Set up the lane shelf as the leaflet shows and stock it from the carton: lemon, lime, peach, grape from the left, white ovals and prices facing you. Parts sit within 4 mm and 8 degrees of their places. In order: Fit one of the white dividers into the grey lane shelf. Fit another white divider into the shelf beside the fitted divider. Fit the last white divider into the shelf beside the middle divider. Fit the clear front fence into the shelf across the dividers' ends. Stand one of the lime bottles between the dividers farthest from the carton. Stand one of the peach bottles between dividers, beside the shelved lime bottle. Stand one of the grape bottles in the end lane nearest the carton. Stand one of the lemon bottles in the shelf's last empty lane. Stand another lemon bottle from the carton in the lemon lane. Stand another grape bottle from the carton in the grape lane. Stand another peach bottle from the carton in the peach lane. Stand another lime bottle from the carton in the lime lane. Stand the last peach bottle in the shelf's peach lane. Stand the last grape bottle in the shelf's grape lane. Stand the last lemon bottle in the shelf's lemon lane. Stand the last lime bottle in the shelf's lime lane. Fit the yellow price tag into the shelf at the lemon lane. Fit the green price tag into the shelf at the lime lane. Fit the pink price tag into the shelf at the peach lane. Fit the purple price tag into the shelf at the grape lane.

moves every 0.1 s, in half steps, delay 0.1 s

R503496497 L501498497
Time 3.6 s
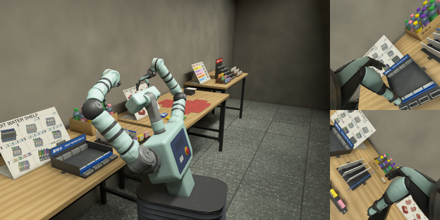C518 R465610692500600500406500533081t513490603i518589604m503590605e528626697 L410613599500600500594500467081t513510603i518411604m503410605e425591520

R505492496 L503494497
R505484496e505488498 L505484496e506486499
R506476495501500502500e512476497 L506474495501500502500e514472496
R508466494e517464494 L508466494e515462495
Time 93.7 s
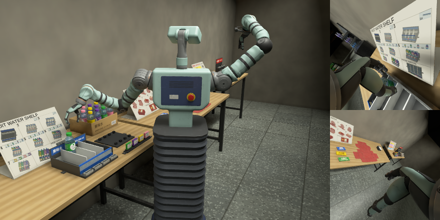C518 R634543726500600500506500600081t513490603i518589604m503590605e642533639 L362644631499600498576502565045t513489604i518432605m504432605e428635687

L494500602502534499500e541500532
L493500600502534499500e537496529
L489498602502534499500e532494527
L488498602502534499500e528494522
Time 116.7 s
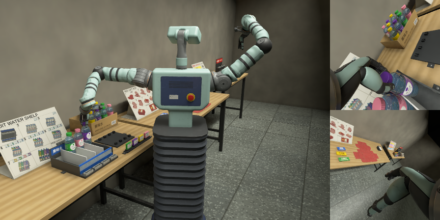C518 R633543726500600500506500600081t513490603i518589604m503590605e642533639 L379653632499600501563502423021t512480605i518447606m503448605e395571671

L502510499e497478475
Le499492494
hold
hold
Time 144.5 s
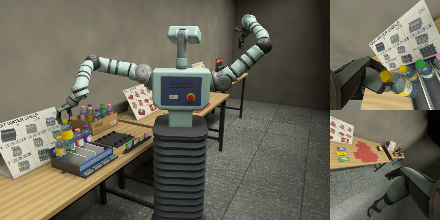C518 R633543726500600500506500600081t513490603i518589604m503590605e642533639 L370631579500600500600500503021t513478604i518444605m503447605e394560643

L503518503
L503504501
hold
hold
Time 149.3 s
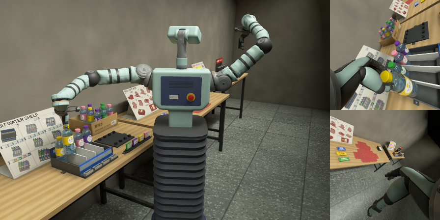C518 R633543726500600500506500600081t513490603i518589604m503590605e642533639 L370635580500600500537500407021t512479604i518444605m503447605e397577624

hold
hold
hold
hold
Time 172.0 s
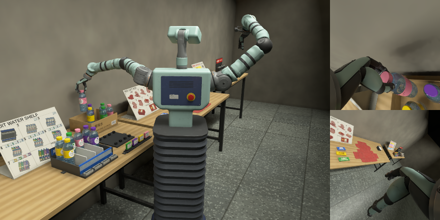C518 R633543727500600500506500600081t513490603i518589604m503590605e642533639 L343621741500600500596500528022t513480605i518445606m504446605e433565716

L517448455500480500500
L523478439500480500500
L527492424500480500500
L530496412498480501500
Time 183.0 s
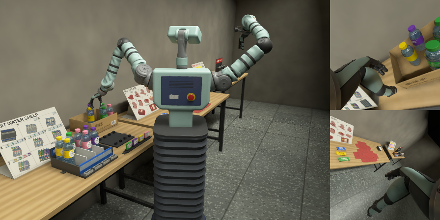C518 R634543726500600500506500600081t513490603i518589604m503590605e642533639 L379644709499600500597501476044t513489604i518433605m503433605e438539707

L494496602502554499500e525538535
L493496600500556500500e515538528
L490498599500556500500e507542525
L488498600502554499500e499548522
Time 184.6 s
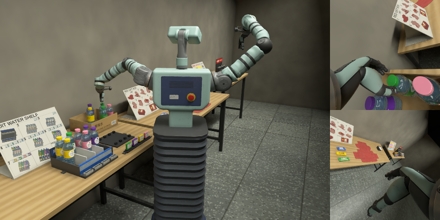C518 R634543726500600500506500600081t513490603i518589604m503590605e642533639 L375651764500600500528500404044t513489604i518433605m503432605e437570719

hold
L501496497
L500496496
L498496496
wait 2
L501520497498500501500t500497500i500503500m500503500
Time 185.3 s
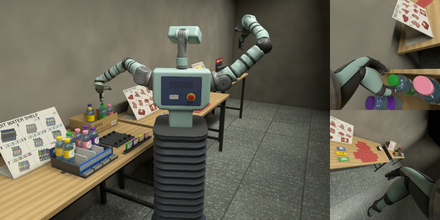C518 R634543726500600500506500600081t513490603i518589604m503590605e642533639 L375651764500600500528500404044t513489604i518433605m503432605e437570719

L503542497t500495500i500505500m500505500e505544506
L500534496t500495500m500505500e509538505
L499516498t500495500i500505500m500505500e505522502
Lt500496500i500505500m500505500e501514502
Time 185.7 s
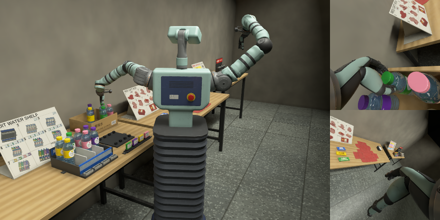C518 R634543727500600500506500600081t513490603i518589604m503590605e642533639 L375658764500600499528499404035t513485605i518437605m504437605e437577720

Lt500496500i500505500m500505500
Lt500496500i500505500m500505500
Lt500496500i500505500m500505500
Lt500496500i500502500m500505500
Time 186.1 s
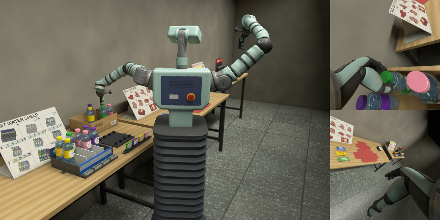C518 R634543726500600500506500600081t513490603i518589604m503590605e642533639 L375658764500600499528500404025t513481605i518443605m504443605e437577720

Lt500501500i500499500m500505500
Lt500501500m500505500
Lt500495499i500504499m500501499
Lt500492498
hold
Lt500495499
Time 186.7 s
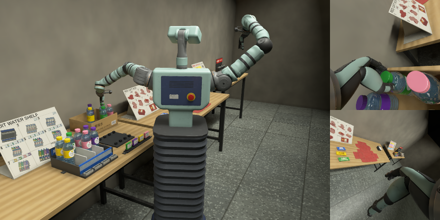C518 R634543726500600500506500600081t513490603i518589604m503590605e642533639 L375658764500600499528500404022t513479604i518444605m503446605e437577720

L501486497
L501468497e511486504
L501438497t500495499i499504499e524482509
L501408497500502500500t500494499m500502499e533472509
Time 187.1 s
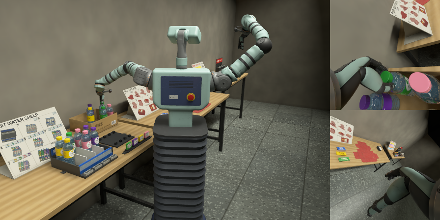C518 R633543727500600500506500600081t513490603i518589604m503590605e642533639 L375652764500600499528500404022t513480604i518444605m503446605e440575721

L504394498t500493499i499505499e533472509
L504396498500502500500i500505499e525472506
L504398498t501493499e515458500
L500402496500502500500e508450494
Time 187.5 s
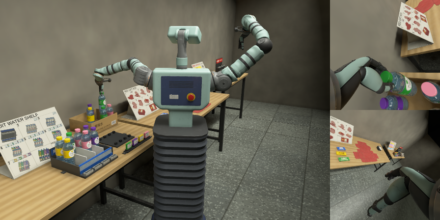C518 R634543727500600500506500600081t513490603i518589604m503590605e642533639 L375630764500600500527500404022t513479605i518444605m503446605e446567722

L500420485500504500500e505452491
L501440469e505456491
L503450453500502500500e507458490
L502452437500504500500e508456488
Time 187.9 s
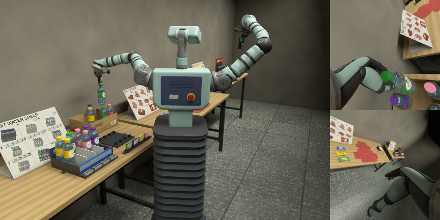C518 R633543727500600500506500600081t513490603i518589604m503590605e642533639 L375616758499600500525500403022t513479605i518444605m503446605e447556720

L502468422e500460487
L502486409e499466487
L502494403497502499500e494472487
L501496401497504499500e486474484
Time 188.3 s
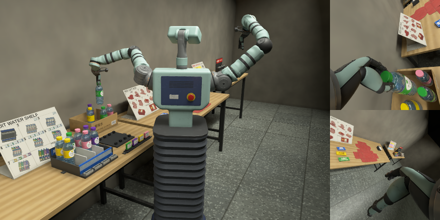C518 R634543726500600500506500600081t513490603i518589604m503590605e642533639 L376612739499600500523500403022t513479605i518444605m503446605e447548717

L502496403
L502496403500504500500
L502494403
L502496403497502499500
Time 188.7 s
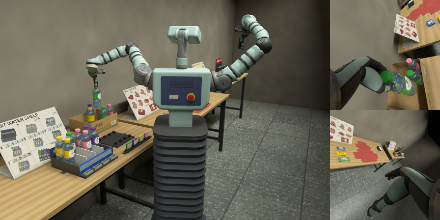C518 R633543726500600500506500600081t513490603i518589604m503590605e642533639 L376612721499600501521501402022t513479605i518444605m503446605e444544714

L502496403497504499500
L503494400
L501494401
L502494403500504500500
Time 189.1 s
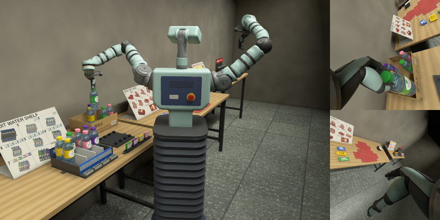C518 R633543726500600500506500600081t513490603i518589604m503590605e642533639 L376612697499600500519500402022t513479605i518444605m503446605e435540707

L502494403
L501492401497502499500e453486455
L502492403497504499500e453488451
L503492402
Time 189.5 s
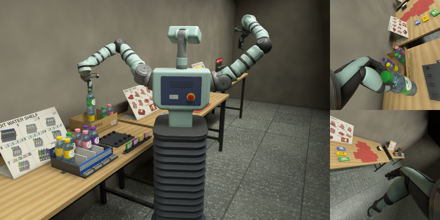C518 R633543726500600500506500600081t513490603i518589604m503590605e642533639 L377611676499600500516500401022t513479605i518444605m503446605e424537697

L503492402498502501500
L502490403498502501500
L502490403500504500500
L502490403
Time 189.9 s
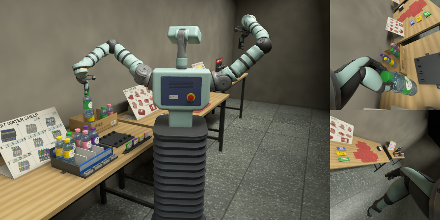C518 R633543726500600500506500600081t513490603i518589604m503590605e642533639 L377610655499600500514501401022t513479605i518444605m503446605e414538685

L502490403497502499500
L504490403497504499500
L504492403
L502494404498502501500
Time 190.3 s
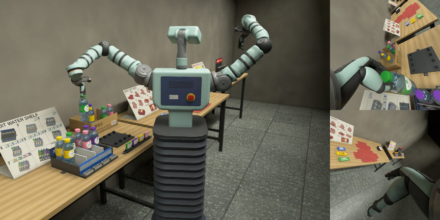C518 R633543726500600500506500600081t513490603i518589604m503590605e642533639 L377609633500600500512500401022t513479605i518444605m503446605e405541671

L503496406
L502498404500502500500
L502500404500504500500
L502500409
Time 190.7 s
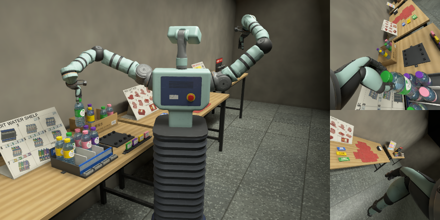C518 R633543726500600500506500600081t513490603i518589604m503590605e642533639 L378610612500600500510500400022t513479605i518444605m503446605e398549654

L503500420499502503500
L503504435499502503500
L503524453498502501500
L502548466498502501500
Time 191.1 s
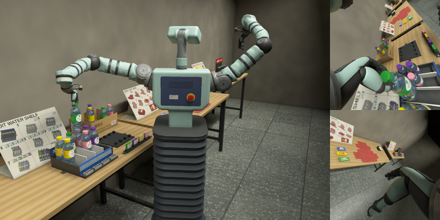C518 R633542726500600500506500600081t513490603i518589604m503590605e642533639 L378613597500600500508500400022t513479605i518444605m503446605e395560642

L501560482498502501500
L501562497498502501500
L501562502498502501500
L501556502e499520487
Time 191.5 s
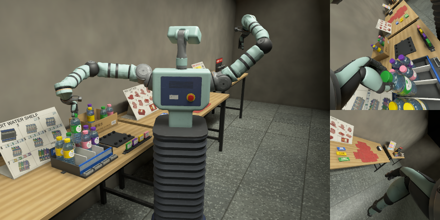C518 R633543726500600500506500600081t513490603i518589604m503590605e642533639 L378629594500600500506500400022t513479605i518444605m503446605e394568638

L503538501501502502500
L503518501
L502504504498500501500
hold
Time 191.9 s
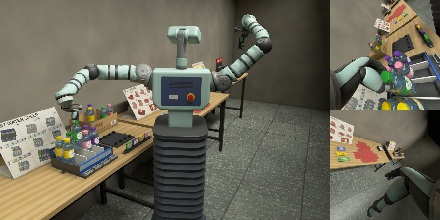C518 R633542726500600500506500600081t513490603i518589604m503590605e642533639 L378635594500600500505500400022t513479605i518444605m503446605e394570637

hold
L503494501
hold
hold
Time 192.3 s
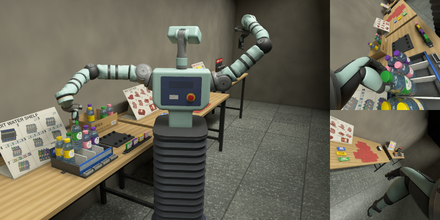C518 R633543726500600500506500600081t513490603i518589604m503590605e642533639 L378635594499600499505499400022t513479605i518444605m503446605e394570637

hold
hold
L503492503
L505492506
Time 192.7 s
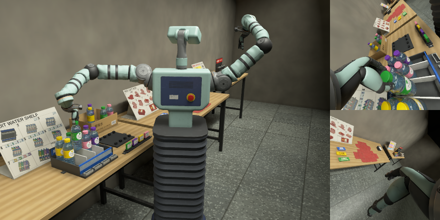C518 R633543726500600500506500600081t513490603i518589604m503590605e642533639 L378635594499600499505499400022t513479605i518444605m503446605e394570637

hold
hold
hold
L502502504500498500500
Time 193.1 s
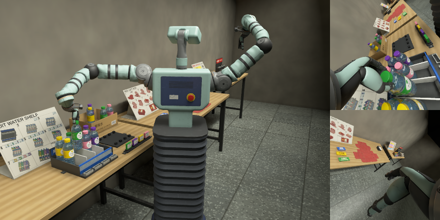C518 R633543726500600500506500600081t513490603i518589604m503590605e642533639 L378635595499600499505499400022t513479605i518444605m503446605e394569637

L501510506498494501500
L499514507
L500514504
L502508504
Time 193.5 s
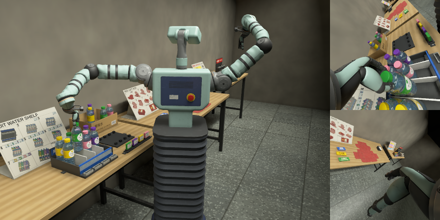C518 R633543726500600500506500600081t513490603i518589604m503590605e642533639 L378639596499600499508499400022t513479605i518444605m503446605e394570638

L501500502
L501496502500500500500
Lt499493498m500501500
L503494501
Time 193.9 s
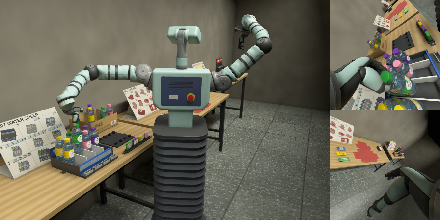C518 R633543726500600500506500600081t513490603i518589604m503590605e642533639 L378640596499600499508499400022t513479605i518444605m503446605e394571637

hold
hold
L498534501
L496572500t501494499i499506499
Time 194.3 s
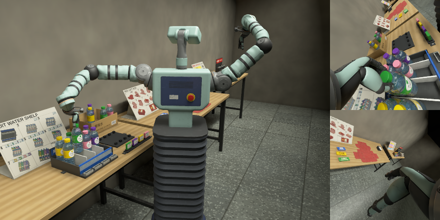C518 R633543726500600500506500600081t513490603i518589604m503590605e642533639 L377643596500600499508499400021t512478604i518444605m503445605e394573637

L498566501
L498542501498500501500
L499524503
L503510501
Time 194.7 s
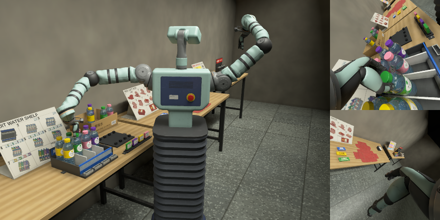C518 R633542726500600500506500600081t513490603i518589604m503590605e642533639 L376656596500600499508499400022t512479604i517444606m503446605e394580634

hold
hold
L501496502
L501496502
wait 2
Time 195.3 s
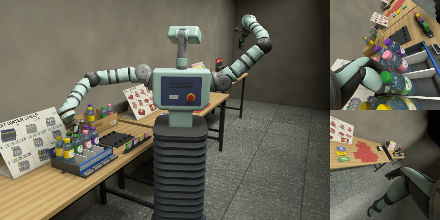C518 R633543726500600500506500600081t513490603i518589604m503590605e642533639 L377656595499600498508498400022t512479604i517444606m503446605e394581634

Lt502495499i500503499
L501494502t501498500i500501500m500501500
L501492502t500501500i500499500m500499500
Lt499501500i500499500m500498500
L503492501t499502500i500498500m500498500
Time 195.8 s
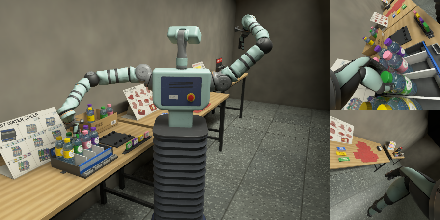C518 R633543726500600500506500600081t513490603i518589604m503590605e642533639 L377656596499600498508498400024t513481605i518443606m503445606e394580634

L503488501t500502500i500498500m500497500
L501480502t500506500i500494500m500493500
L501468502t500510499i500489499m500488499
L503454501i500491499m500491499
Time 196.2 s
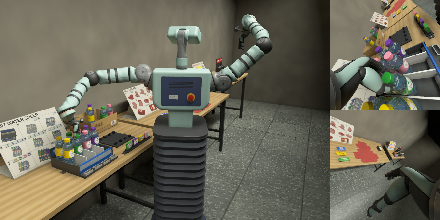C518 R633543726500600500506500600081t513490603i518589604m503590605e642533639 L377653596499600498508498400033t512485605i518439606m503440606e394578635

L501444502t500503500i500496500m500495500
L501450502502500499500
L501460502504500498500
L501476502t501499500
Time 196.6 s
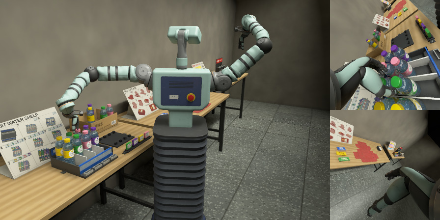C518 R634543726500600500506500600081t513490603i518589604m503590605e642533639 L377643596499600499508499400045t512490604i518432606m503432605e394572637

hold
hold
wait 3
L500498500
hold
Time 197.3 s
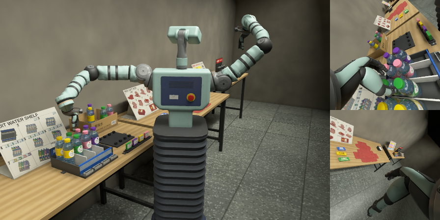C518 R633543726500600500506500600081t513490603i518589604m503590605e642533639 L377641596500600500508500400044t513489604i518432606m503432605e394572636

hold
hold
Le501492497
Le503482492
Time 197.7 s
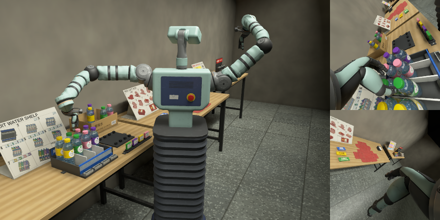C518 R633543726500600500506500600081t513490603i518589604m503590605e642533639 L377641596500600500508500400044t513489604i518432606m503432605e394571636

hold
Le503486492
Le504480489
hold
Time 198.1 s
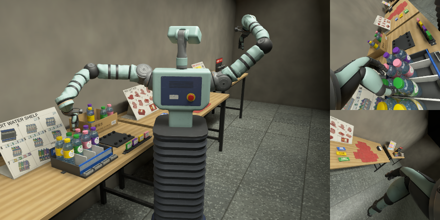C518 R633543726500600500506500600081t513490603i518589604m503590605e642533639 L376641595500600500508500400044t513489604i518432606m503432605e395567634

Le504486489
hold
Le505484491
Le506480489
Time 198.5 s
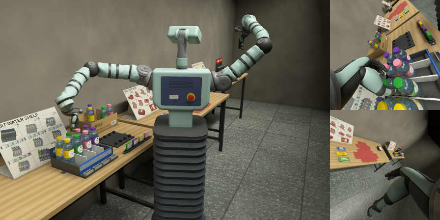C518 R633543726500600500506500600081t513490603i518589604m503590605e642533639 L376641596500600500508500400044t513489604i518432606m503432605e395564632

Le507482490
Le507484486
Le509482485
Le510480482
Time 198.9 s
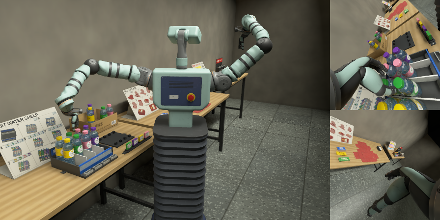C518 R633543726500600500506500600081t513490603i518589604m503590605e642533639 L377641595500600499508499400044t513489604i518432606m503432605e397560630

Le511480482
hold
hold
hold
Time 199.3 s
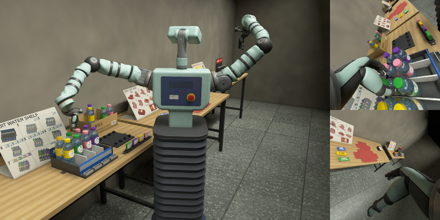C518 R634543726500600500506500600081t513490603i518589604m503590605e642533639 L376641595500600500508500400044t513489604i518432606m503432605e399558627

L504498529500496500500
L507500558500494500500
L509500582500490500500
L509500601502488499500e482524618
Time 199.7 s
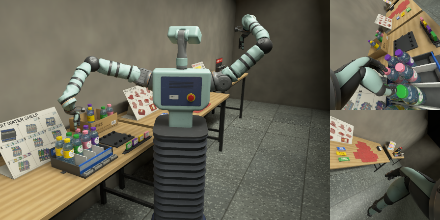C518 R634542725500600500506500600081t513490603i518589604m503590605e642533639 L378641606500600500513500401044t513489604i518433606m503432605e395560642

L510500608500488500500e495514619
L509496610500488500500e509500610
L512498607502486499500
L511500605502486499500
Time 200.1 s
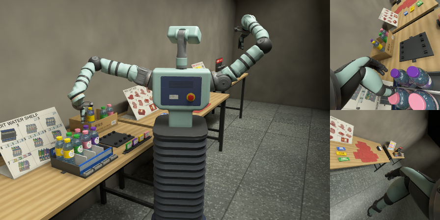C518 R633543726500600500506500600081t513490603i518589604m503590605e642533639 L379642630500600499523499403044t513489604i518433606m503432605e396561667

L511500605502488499500
L512500607502488499500
L512500607502486499500
L509500606502486499500
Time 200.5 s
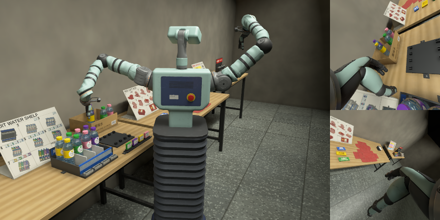C518 R633543726500600500506500600081t513490603i518589604m503590605e642533639 L382642654500600499533499406044t513489604i518433606m503432605e405559688

L509500606502488499500
L511500605503488501500
L511500605501486502500
L511500605500486500500e583498570
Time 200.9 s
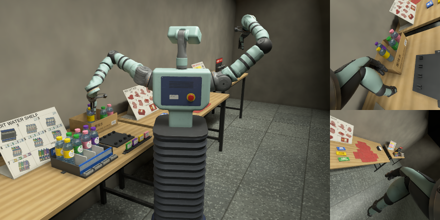C518 R634543726500600500506500600081t513490603i518589604m503590605e642533639 L383643678500600499543499410044t513489604i518433606m503432605e420555705

L510498603502488499500
L510500603503488501500
L511500605501486502500
L510500603500486500500
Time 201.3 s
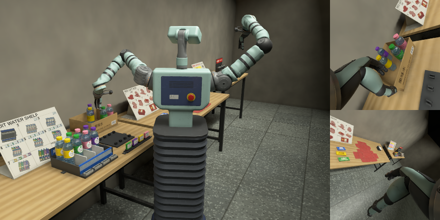C518 R634543727500600500506500600081t513490603i518589604m503590605e642533639 L386644702500600499552499414044t513489604i518433606m503432605e439555716

L510498603502488499500
L510498603503488501500
L510500603501486502500e562506516
L508500604501486502500e562516516
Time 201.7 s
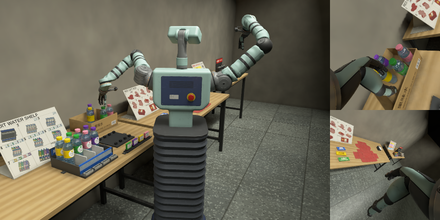C518 R634543726500600500506500600081t513490603i518589604m503590605e642533639 L388644726500600499560499420044t513489604i518433606m503432605e455556721

L506500605501488502500e566546520
L507502602500488500500e564564519
L508512593502486499500e555576514
L507520578503488501500e542580509
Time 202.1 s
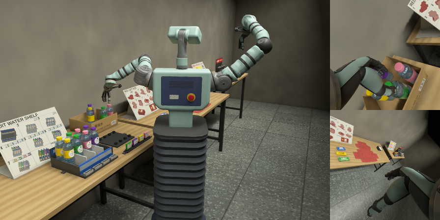C518 R634543727500600500506500600081t513490603i518589604m503590605e642533639 L390646749501600499568499427044t513489604i518433606m503432605e468569725

L503528549501490502500e524568504
L500530520501492502500e512556501
L498516505e511534499
L497504499
